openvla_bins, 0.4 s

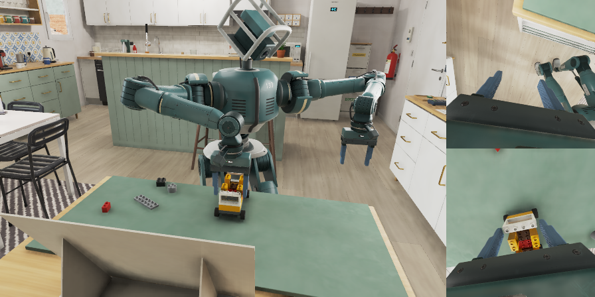R 22 128 891, 0 93 36, -98 -7 16, 75. L 481 47 1098, -1 93 37, -99 -7 16, 75. Base. Camera 546, 1 -93 -36

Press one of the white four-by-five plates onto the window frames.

111 109 111 128 125 127 174 128 128 128 128 128 128 174 128 128 128
